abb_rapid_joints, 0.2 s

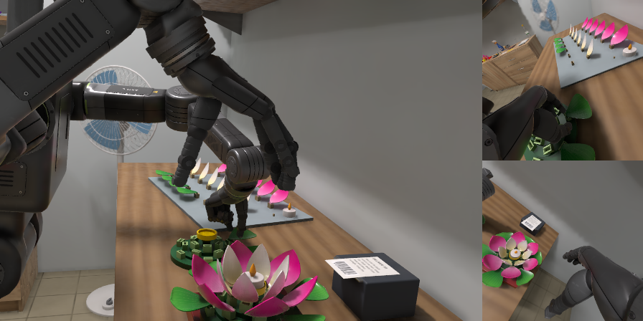R joints 128 99 -82 118 -87 94 -162, 329 -462 302, 0 0 -100, 100 0 0, 96, tips 15 -12 123, 21 106 124, 4 106 125, -13 107 122, -28 104 102. L joints 95 -10 -107 67 91 -115 -169, 457 -9 60, 20 12 -97, 37 -93 -4, 11, tips 16 -29 124, 15 -66 125, 7 -43 74, -10 -41 66, -21 -39 59. Torso joints 245. Base. Camera 209 -941 425, 26 94 -21, 97 -25 6
T_ROB_R: MoveAbsJ [128.5,99.4,-81.9,117.5,-87.3,94.2,-161.8], vmax, fine, tool0;
T_ROB_R: g_MoveTo 96.0;
T_ROB_R: Set_thumb [15.0,-12.0,123.1];
T_ROB_R: Set_index [21.1,105.6,124.2];
T_ROB_R: Set_middle [3.9,106.3,125.3];
T_ROB_R: Set_ring [-12.5,106.7,121.6];
T_ROB_R: Set_little [-28.1,104.4,102.2];
T_ROB_L: MoveAbsJ [95.5,-10.0,-106.6,67.2,91.3,-115.4,-168.7], vmax, fine, tool0;
T_ROB_L: g_MoveTo 10.7;
T_ROB_L: Set_thumb [15.7,-28.6,123.9];
T_ROB_L: Set_index [15.3,-65.5,125.1];
T_ROB_L: Set_middle [6.6,-43.1,73.9];
T_ROB_L: Set_ring [-9.7,-40.6,65.7];
T_ROB_L: Set_little [-21.0,-38.9,59.5];
Set_torso [245.0];
Set_base [0.0,0.0,0.0];

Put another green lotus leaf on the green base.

T_ROB_L: MoveAbsJ [96.4,-10.1,-107.3,67.2,92.4,-115.0,-168.9], vmax, fine, tool0;
T_ROB_L: Set_thumb [15.6,-28.8,123.9];
T_ROB_L: Set_index [15.1,-65.7,125.2];
T_ROB_L: Set_middle [6.6,-43.2,73.3];
T_ROB_L: Set_ring [-9.7,-40.6,64.9];
T_ROB_L: Set_little [-20.7,-38.9,59.5];
Set_base [-0.1,0.2,0.0];
